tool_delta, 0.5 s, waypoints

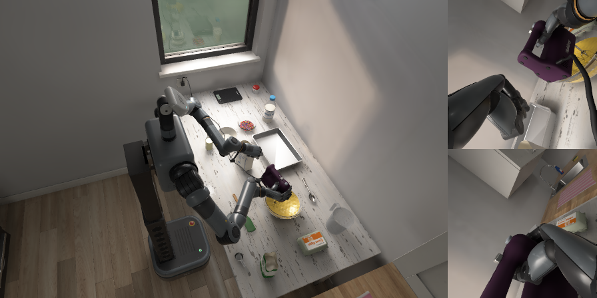R 434 1307 791, 79 -3 61, 61 6 -79, 27, tips 16 18 124, 25 63 123, 6 60 124, -16 81 121. L 282 1317 995, 41 86 30, -91 35 24, 0, tips 23 -43 81, 23 -47 124, 6 -44 75, -13 -41 67. Base. Camera 1552, 5 78 62, 100 -6 0

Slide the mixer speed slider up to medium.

R504545509500499502486t507534493i498479493m500497499r497493500 L500501499500500500500t500499500i500499499m500500500r501500501 B500500500
